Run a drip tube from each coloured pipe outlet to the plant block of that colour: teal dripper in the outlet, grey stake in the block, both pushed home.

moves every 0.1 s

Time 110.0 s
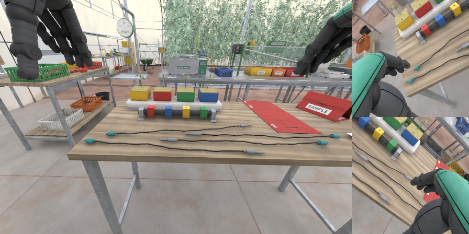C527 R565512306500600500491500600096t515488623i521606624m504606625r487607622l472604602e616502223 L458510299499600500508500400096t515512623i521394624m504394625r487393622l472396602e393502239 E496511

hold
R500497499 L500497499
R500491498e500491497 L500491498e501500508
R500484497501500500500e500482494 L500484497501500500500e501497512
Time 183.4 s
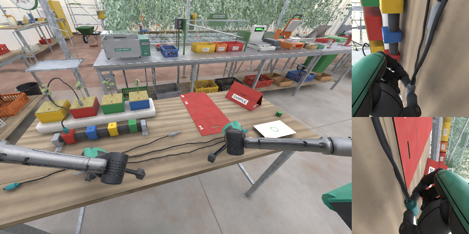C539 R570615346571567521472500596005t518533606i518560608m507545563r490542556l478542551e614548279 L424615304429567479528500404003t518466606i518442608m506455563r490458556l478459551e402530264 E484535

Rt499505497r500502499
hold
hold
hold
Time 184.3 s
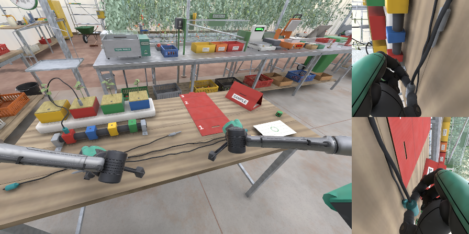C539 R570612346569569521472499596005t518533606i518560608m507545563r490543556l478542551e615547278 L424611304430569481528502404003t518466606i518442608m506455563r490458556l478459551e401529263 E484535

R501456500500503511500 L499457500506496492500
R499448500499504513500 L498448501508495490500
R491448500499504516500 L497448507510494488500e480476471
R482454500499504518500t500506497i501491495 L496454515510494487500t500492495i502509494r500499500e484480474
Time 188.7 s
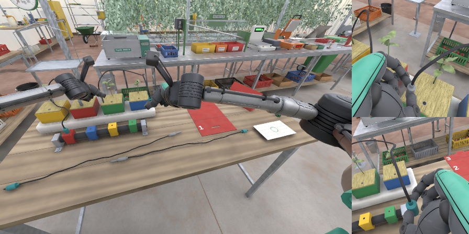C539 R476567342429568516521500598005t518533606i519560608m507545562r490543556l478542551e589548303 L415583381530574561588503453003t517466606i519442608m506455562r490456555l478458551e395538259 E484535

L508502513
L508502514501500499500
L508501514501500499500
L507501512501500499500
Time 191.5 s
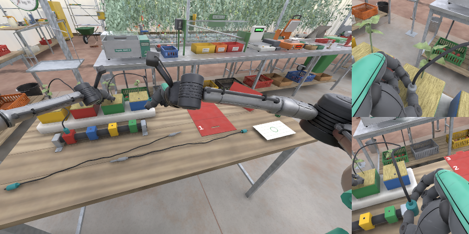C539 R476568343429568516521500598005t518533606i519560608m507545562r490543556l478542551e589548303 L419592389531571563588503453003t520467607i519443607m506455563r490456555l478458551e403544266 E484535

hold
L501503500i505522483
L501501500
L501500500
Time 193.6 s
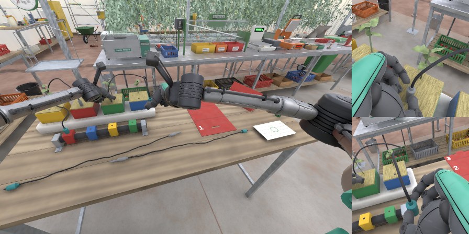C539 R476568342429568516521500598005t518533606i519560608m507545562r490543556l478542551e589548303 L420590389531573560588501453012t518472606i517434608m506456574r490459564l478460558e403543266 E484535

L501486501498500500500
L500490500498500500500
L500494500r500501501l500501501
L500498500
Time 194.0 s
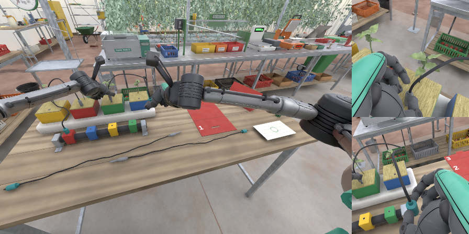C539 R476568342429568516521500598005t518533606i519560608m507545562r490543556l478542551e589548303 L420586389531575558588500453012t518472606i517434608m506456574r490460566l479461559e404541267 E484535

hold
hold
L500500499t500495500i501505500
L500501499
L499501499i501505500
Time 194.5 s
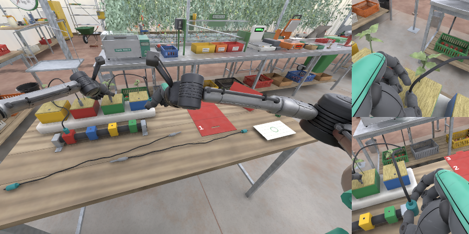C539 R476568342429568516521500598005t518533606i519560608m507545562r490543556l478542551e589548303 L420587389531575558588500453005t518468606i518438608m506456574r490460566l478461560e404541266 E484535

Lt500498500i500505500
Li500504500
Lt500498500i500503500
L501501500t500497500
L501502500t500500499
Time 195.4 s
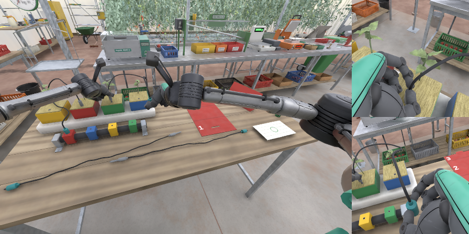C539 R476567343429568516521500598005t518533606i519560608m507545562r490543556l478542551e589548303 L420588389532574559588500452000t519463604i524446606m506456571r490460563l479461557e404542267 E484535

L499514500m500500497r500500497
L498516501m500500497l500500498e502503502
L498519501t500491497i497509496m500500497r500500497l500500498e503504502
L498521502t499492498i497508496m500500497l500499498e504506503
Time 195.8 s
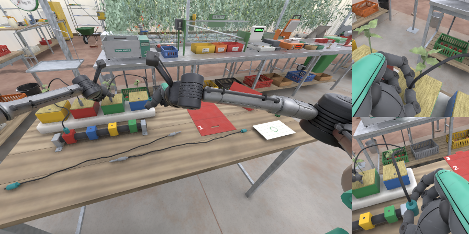C539 R476567343429568516521500598005t518533606i519560608m507545562r490543556l478542551e588548304 L420590389532574559588500452000t519462604i524446606m506456568r490460560l479461554e404542268 E484535

L499519503t499493498i497508496m500500497r500499497l500499498
L499518501t499494499i498507497m500500497l500499498
L499516500t499495499i500506498
Lm500499498r500499499l500499499
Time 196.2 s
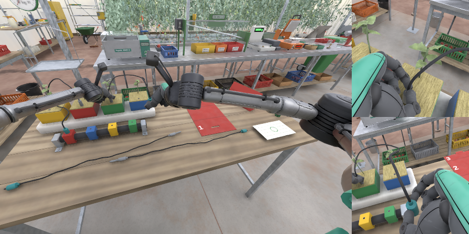C539 R476567343429568516521500598005t518533606i519560608m507545562r490543556l478542551e588548303 L420591390532574560588501452000t519463604i519446606m506456564r490459557l478460552e405543268 E484535

L499512499t500494498i501506498
L499508498t499493498i501507498m500499499r499499499l500499499
L499504498t499492497r499499499
L499501497r500499499
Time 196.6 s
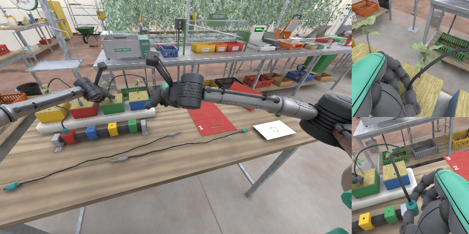C539 R476567342429568516521500598005t518533606i518560608m507545562r490543556l478542551e589548303 L420591389532574559588500452000t519463605i519446606m506455563r490458556l478458551e405543267 E484535

L499501498t500493497r500499499
L499501498t500495498i501506498
Lt500496499i501504499
Lt500497499r500499500
R499501500 Lt499498499i500503499m500500501r500500501l500500501
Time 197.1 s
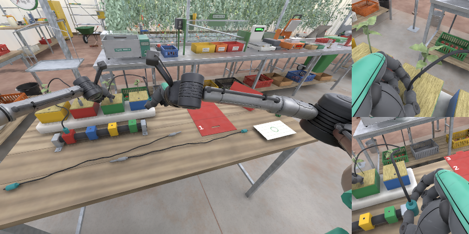C539 R476567342429568516521500598005t518533606i518560608m507545562r490543556l478542551e589548303 L420591389532575559588500453000t518463606i519446608m506455563r490457556l478458551e405543267 E484535

R498504504500497500500 L499501499t499501500i499499499m500501503r500501502
R495507508500495500500 L499500499t499507501i498491500m500502507r500502506l501501503
R493511512500492500500 L499498499t499510501i498486500m500501508r500503506l501502507
R491514514500490500500 L499495498t499510500i498487500m500500504r500501507l500501504
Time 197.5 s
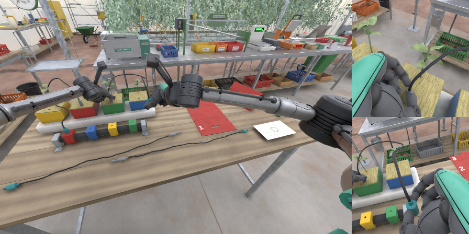C539 R474570345428568511515500599005t518533606i518560608m507545562r490543556l478542551e589549303 L420591389532575558588500453007t517469607i518437608m506457569r490460561l479460555e405543267 E484535

R491516515500490500500t499505497i501491495m500500501 L497489494i499493500m500499505
R490515515500490500500t500507496i502489494 L495484490t500503500m500500504r500500502l500500502
R490515515500490500500t500509495i503487493e495500503 L492476486m500500503r500500501
R490515515500489500500t500511494i503486491 L491471483500502500500r500500501e481483484
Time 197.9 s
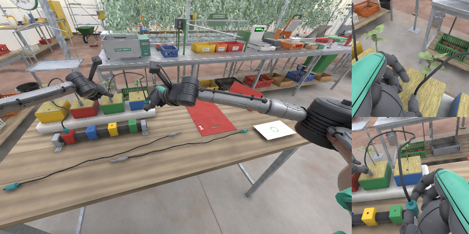C539 R470577351427568500500500600005t518533606i520560608m507545563r490543556l478542551e587551303 L418584385531575559588500453017t517476606i517431608m506457574r490460565l478460558e400540263 E484535

R490515515500489500500t501513493i502485490 L493470480499507501500
R490515515500490500500t502514492i501484489 L496474478498514503500l501501501
R490515515500490500500 L499481479498518503500
R490515516500490500500 L500486482498519503500
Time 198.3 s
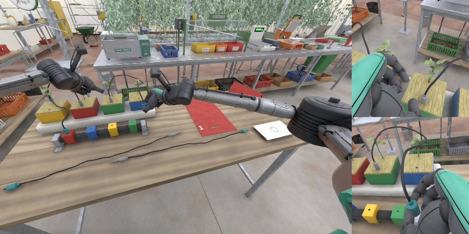C539 R466583357428568488484500599004t518533605i518560607m507545563r490543556l478542551e583551306 L416574376538577552579502439017t517476606i517431608m506457574r490460566l479461559e391534254 E484535

R490515516500490500500 L501489484497519503500
R491515515500489500500 L502489484497519504500
R491515515500489500500 L502489483497519504500
R490514515501490500500 L502489483497519504500e493496490
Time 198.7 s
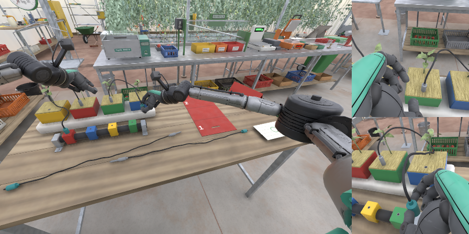C539 R462589364430568477470500595004t518533605i518559607m507545563r490543556l478542551e576552308 L417570369546581537560502420017t517476606i517431608m506457574r490460566l479461559e387533248 E484535

R490515514501490500500t501510495i503487492m500500499 L501489483497519503500e494495490
R491516512500489500500t500505497i502491495m500501499r500500499 L502490484498519503500
R494517509500489500500t500504498i501493496 L502489484498519503500
R496520505500490500500t500505497i500492495 L502490484497519504500
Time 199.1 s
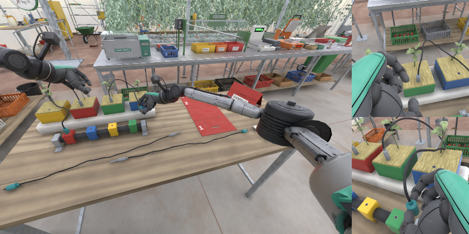C539 R458596369434568467456500590005t518533606i519560607m507546562r490543555l478542551e566558309 L418566362550584521537502407017t517476606i517431608m506457574r490460566l479461559e385532245 E484535

R498518503501492500500t500504498i501492496 L501491485498516503500
R499514501501493500500 L502493488498513502500
R500508500m500499501r500500501 L502496493499508502500
L501498498
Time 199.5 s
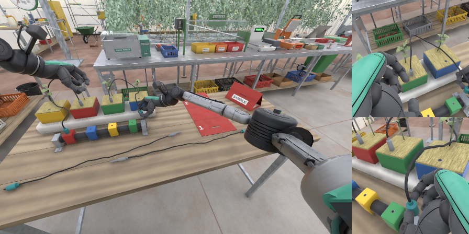C539 R458602369438568462447500585005t518533606i519560607m507545562r490543555l478542551e561563308 L419563357549586510519500402017t517476606i517431608m506457574r490460566l479461559e384532244 E484535

hold
hold
R497500497500500501500
R492500495
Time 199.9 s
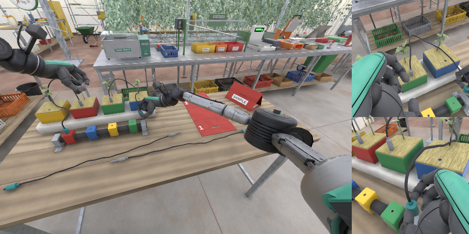C539 R457602369437568462447499585005t518533606i519560607m507545563r490543556l478542551e561563308 L419563357549587510519500402017t517476606i517431608m506457574r490460566l479461559e384532244 E484535

R487501492500500502500
R485501491500500503500
R484501490500500503500
R484500491500500503500e494501501
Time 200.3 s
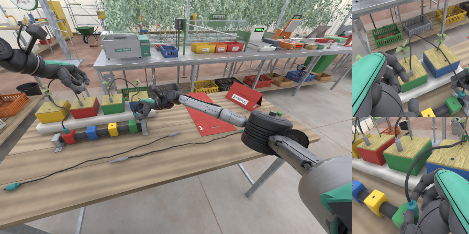C539 R452603365435566462447498585005t518533606i519560607m507545563r490543556l478542551e559565308 L419563357549587510519500402017t517476606i517431608m506457574r490460566l479461559e384532244 E484535

R486501492
R490501494500500502500
R494501497
R498503499
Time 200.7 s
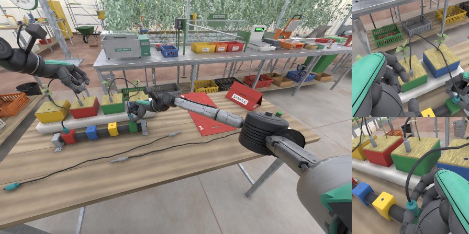C539 R447603363433564461447496585005t518533606i519560607m507545563r490543556l478542551e557565308 L419562357549587510519500402017t517476606i517431608m506457574r490460566l479461559e384532244 E484535

R500503500
R501504500
R501505500
R500506499
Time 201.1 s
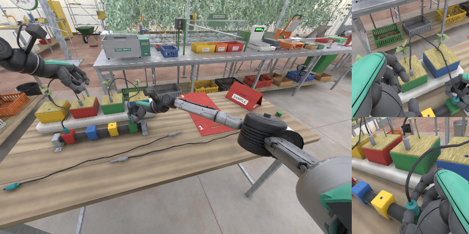C539 R447605363433564462447496585005t518533606i519560607m507545563r490543556l478542551e556566308 L419562357549587510519500402017t517476606i517431608m506457574r490460566l479461559e384532244 E484535

R500504499
hold
Rt500506497i501490495
Rt500508496i501489494
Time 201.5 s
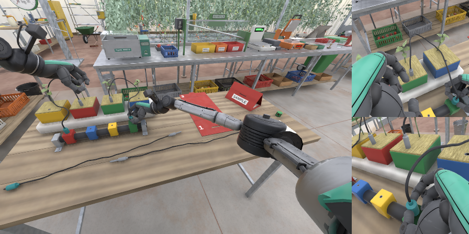C539 R447606363433564462447496585005t518533606i519560607m507545563r490543556l478542551e556566307 L419562357549587510519500402017t517476606i517431608m506457574r490460566l479461559e384532244 E484535

Rt501512494i503485492
R501503500t502515492i504483489
R501504500t501517490i504481487
R500506499t501517490
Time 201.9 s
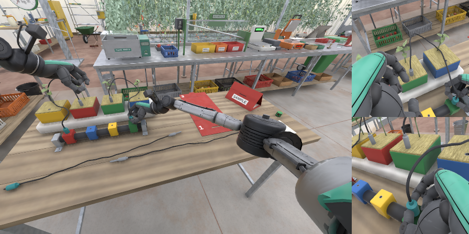C539 R447606363433564462447496585004t518533605i518560607m507545563r490543556l478542551e556567307 L419563357549587510519500402017t517476606i517431608m506457574r490460566l479461559e384532244 E484535

R501507499i504481488
R501507500
R501508500
R501509499
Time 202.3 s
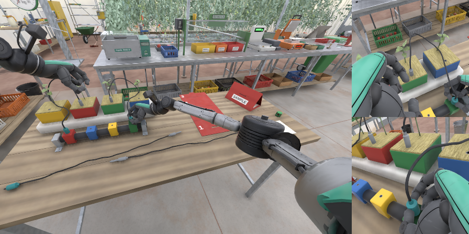C539 R446607363433564462448496585004t519534605i519560607m507545563r490543556l478542551e555567307 L419562357549587510519500402017t517476606i517431608m506457574r490460566l479461559e384532244 E484535

R501509499
hold
R502508500
R502505500
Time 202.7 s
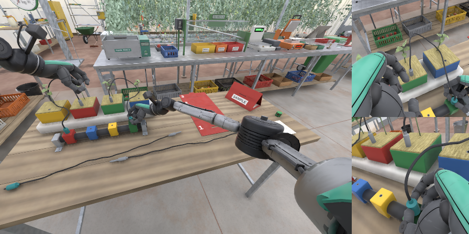C539 R446607363433564462448495585003t519534605i519560607m507545563r490543556l478542551e555568307 L419562357549587510519500402017t517476606i517431608m506457574r490460566l479461559e384532245 E484535

R502502500
R502501500
hold
hold
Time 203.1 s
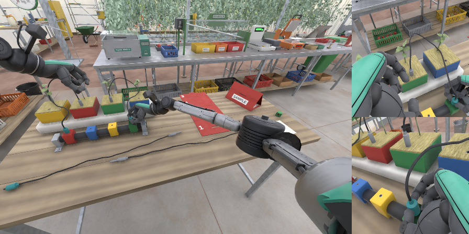C539 R447607363433564462447496585003t519534605i519560607m507545563r490543556l478542551e556567307 L419563357549587510519500402017t517476606i517431608m506457574r490460566l479461559e384532244 E484535

R502501500t500512495i503485491
R502500500500500499500t500504498i501494497
R502499500503500493500t500499500i501500500
R501497501507500486500t500499500i500501500
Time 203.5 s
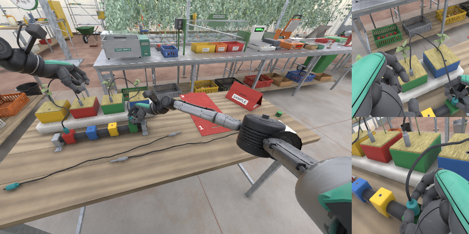C539 R447607363436567463447497585005t518533605i518561608m507545563r490543556l478542551e556565308 L419562357549587510519500402017t517476606i517431608m506457574r490460566l479461559e384532244 E484535

R500492501509500483500t500498500i500501500
R499488501510501483500t500498499i499501499e495464510
R499486501510501483500t500495501i499504499m500500502r500499501l500499501
R500486501510501483500t499495501i499505500m500499506r500500503
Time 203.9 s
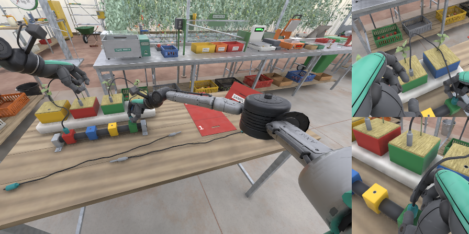C539 R447604363454584473447498585009t518530605i518564607m507545563r490543556l478541551e554552312 L419563357549587510519500402017t517476606i517431608m506457574r490460566l479461559e384532244 E484535

R500491500510500483500i500503501r500498506l500499504
R500495500510500482500t499499500m500500506r500499503
R500498500509501482500m500500506r500497504l501499506
R500498501509501483500r500498503
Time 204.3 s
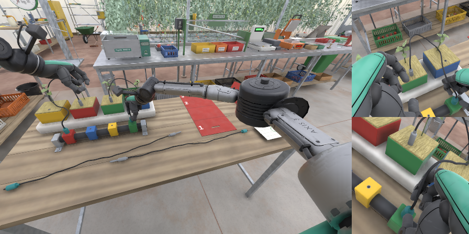C539 R448602364476596486447499585014t517527606i518567608m507544572r490541562l478540556e548543313 L419563357549587510519500402017t517476606i517431608m506457574r490460566l479461559e384532244 E484535

R499499500510500483500r500499503l501499504e478484499
R499498499509500484500i499500500r500500502
R499498499506500490500l500500501
Rr500501501
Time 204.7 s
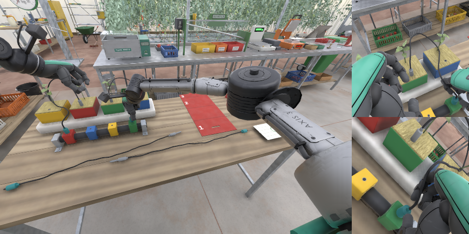C539 R448602364496600497447500585014t517527606i517567608m507544574r490539565l479539560e541538312 L419563357549587510519500402017t517476606i517431608m506457574r490460566l479461559e384532244 E484535

Ri500501500r500501501
R501500500
hold
hold
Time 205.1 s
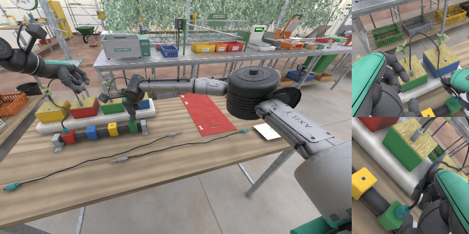C539 R449602364496600498447500585014t517527606i517568608m507544574r490540566l479539560e541538312 L419563357549587510519500402017t517476606i517431608m506457574r490460566l479461559e384532244 E484535

hold
R500501499t500505500i500494500
R500503498t500510500i501489500
R500503499500500499500t501506498i501494497m500500499r500500499l500500499
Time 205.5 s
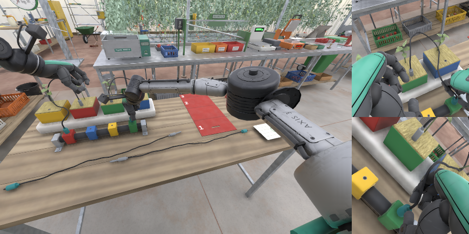C539 R449603364496600498447500585004t517533606i518560608m507544574r490540566l479539560e541538312 L419563357549587510519500402017t517476606i517431608m506457574r490460566l479461559e384532244 E484535

Rt500498500i500499499m500500501r499500500l501500500
Rt500498501i500498501
R500500499t500500501r500500501
R500501499t500503500
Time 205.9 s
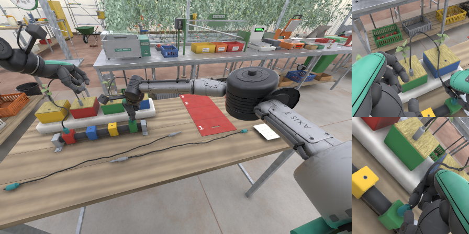C539 R448603364497600498447500585003t518533607i518558608m507544575r490540566l479539560e540539312 L419563357549587510519500402017t517476606i517431608m506457574r490460566l479461559e384532244 E484535

R500502499t500505500
R500504499t501509496i502491495m500500498r500500499l500500499
R500506499t500501500i500499500m499500500r500500499l499500500
R500506499t500501499i500497499
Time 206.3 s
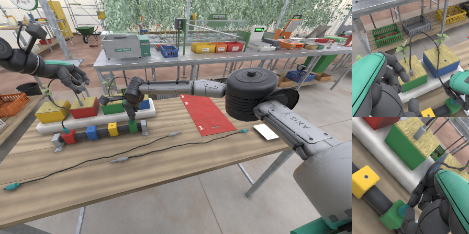C539 R448604364497600498447500585000t518537605i519556607m506544574r490540565l478539559e540539312 L419562357549587510519500402017t517476606i517431608m506457574r490460566l479461559e384532244 E484535

Rt501508496i502491495m500500498r500500498l500500498
Rt502514492i503486491m500500497r500500497
Ri502486492m500500497r500500497l501501497
Rt501512494i501487493m500500497r500500497l501501497
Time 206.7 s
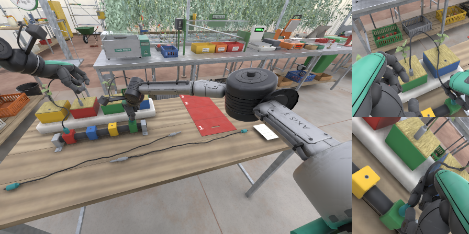C539 R448604364497600498447500585000t518537605i520556607m506544571r490540562l479540556e540539312 L419563357549587510519500402017t517476606i517431608m506457574r490460566l479461559e384532244 E484535

Rt502511495i502488494m500500497r500500497
R502505500t501510495i501489494m500500497r500500497l500501498
R503506500t501509496i502490495m500500497r500501497l500500498
R502509500t501508496m500500497l500501498
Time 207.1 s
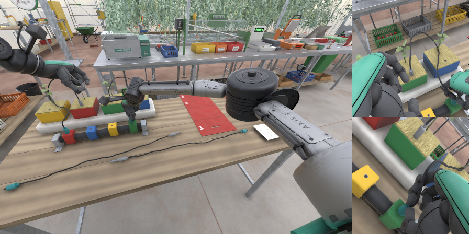C539 R449604364497600498447500585000t518537605i521555607m506544567r490541559l479540553e540539312 L419563357549587510519500402017t517476606i517431608m506457574r490460566l479461559e384532244 E484535

R501512499t500507497i498492496m500500497r500501498l500501498
R501514499t501506498i499493497m500500497l500501498
R502516500m500501498r500501498
R502518501t502508498i502492497
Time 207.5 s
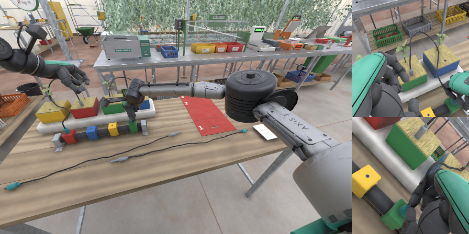C539 R448605364496600499447499585000t517537603i519554605m506544563r490542556l478542551e540540313 L419562357549587510519501402017t517476606i517431608m506457574r490460566l479461559e384532245 E484535

R502521501t502510497i502491496m500501499r499501499
R502521501t502511496i501489495
R501522499t501512496i499490496
R500522499t501514495i498489495r500501500
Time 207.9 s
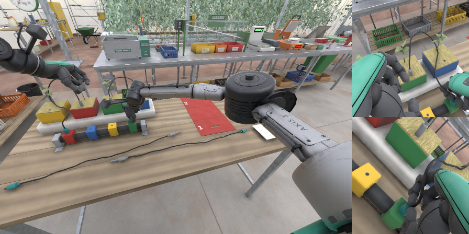C539 R448606365496600499447498585000t516537602i521554604m506545563r490542556l478542551e539541313 L419562357549587510519501402017t517476606i517431608m506457574r490460566l479461559e383532245 E484535

R501521500t503515495i500487495
R501515501t504516494i502486494
R502509500e499498500
R502503501
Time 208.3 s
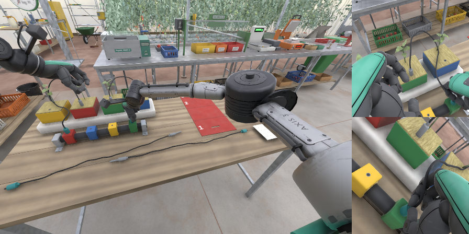C539 R448606364496600499447499585000t515538603i519553605m506545563r490543556l478542551e540540312 L419563357549587510519500402017t517476606i517431608m506457574r490460566l479461559e384532245 E484535

R502499501t504513495i502488495
R502498500t504511495i502490495
Rt503508497i501492497
Rt503506498i501494498
